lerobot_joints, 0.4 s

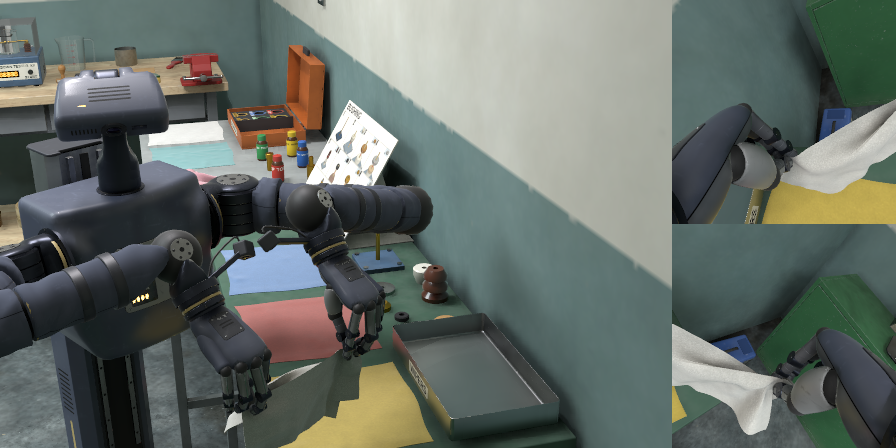R joints 105 41 -86 121 69 -85 83, 500 -94 182, 3 9 -100, 100 -1 3, 0, tips 14 41 123, 22 54 127, 5 58 127, -12 46 119, -27 49 109. L joints 90 38 -69 121 63 -97 77, 501 92 181, 2 -8 -100, -100 0 -2, 0, tips 13 -45 122, 22 -52 126, 4 -54 126, -11 -45 119, -28 -49 110. Torso joints 617. Base. Camera 1301 -715 843, -66 65 -37, 71 71 -2
{"right_j1.pos": 105.1, "right_j2.pos": 40.9, "right_j3.pos": -86.4, "right_j4.pos": 120.7, "right_j5.pos": 69.4, "right_j6.pos": -85.1, "right_j7.pos": 82.7, "right_grip.pos": 0, "right_thumb_x.pos": 13.8, "right_thumb_y.pos": 40.5, "right_thumb_z.pos": 123.3, "right_index_x.pos": 21.7, "right_index_y.pos": 53.6, "right_index_z.pos": 126.6, "right_middle_x.pos": 5.5, "right_middle_y.pos": 57.8, "right_middle_z.pos": 127.1, "right_ring_x.pos": -12.0, "right_ring_y.pos": 46.4, "right_ring_z.pos": 118.8, "right_little_x.pos": -27.2, "right_little_y.pos": 48.7, "right_little_z.pos": 109.0, "left_j1.pos": 89.5, "left_j2.pos": 38.0, "left_j3.pos": -68.8, "left_j4.pos": 120.6, "left_j5.pos": 62.6, "left_j6.pos": -96.9, "left_j7.pos": 77.2, "left_grip.pos": 0, "left_thumb_x.pos": 12.9, "left_thumb_y.pos": -44.8, "left_thumb_z.pos": 121.6, "left_index_x.pos": 22.1, "left_index_y.pos": -51.8, "left_index_z.pos": 126.1, "left_middle_x.pos": 4.1, "left_middle_y.pos": -54.0, "left_middle_z.pos": 125.9, "left_ring_x.pos": -11.1, "left_ring_y.pos": -45.2, "left_ring_z.pos": 118.8, "left_little_x.pos": -28.0, "left_little_y.pos": -49.3, "left_little_z.pos": 109.7, "t1.pos": 617.1, "forward.pos": 0.0, "left.pos": 0.0, "turn_left.pos": 0.0}

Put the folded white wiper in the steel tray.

{"right_j1.pos": 105.1, "right_j2.pos": 40.5, "right_j3.pos": -86.4, "right_j4.pos": 120.5, "right_j5.pos": 69.4, "right_j6.pos": -85.3, "right_j7.pos": 82.7, "right_grip.pos": 0, "right_thumb_x.pos": 21.8, "right_thumb_y.pos": 80.5, "right_thumb_z.pos": 99.5, "right_index_x.pos": 18.1, "right_index_y.pos": 24.4, "right_index_z.pos": 111.8, "right_middle_x.pos": 5.0, "right_middle_y.pos": 41.0, "right_middle_z.pos": 118.4, "right_ring_x.pos": -11.9, "right_ring_y.pos": 46.2, "right_ring_z.pos": 118.7, "right_little_x.pos": -27.1, "right_little_y.pos": 48.7, "right_little_z.pos": 109.0, "left_j1.pos": 90.3, "left_j2.pos": 38.4, "left_j3.pos": -69.7, "left_j4.pos": 120.6, "left_j5.pos": 63.0, "left_j6.pos": -96.3, "left_j7.pos": 77.6, "left_grip.pos": 0, "left_thumb_x.pos": 20.7, "left_thumb_y.pos": -78.5, "left_thumb_z.pos": 100.9, "left_index_x.pos": 17.9, "left_index_y.pos": -23.8, "left_index_z.pos": 111.4, "left_middle_x.pos": 5.3, "left_middle_y.pos": -40.3, "left_middle_z.pos": 118.9, "left_ring_x.pos": -11.1, "left_ring_y.pos": -45.3, "left_ring_z.pos": 118.8, "left_little_x.pos": -27.5, "left_little_y.pos": -50.0, "left_little_z.pos": 109.7, "t1.pos": 617.1, "forward.pos": 0.1, "left.pos": 0.0, "turn_left.pos": 10.9}
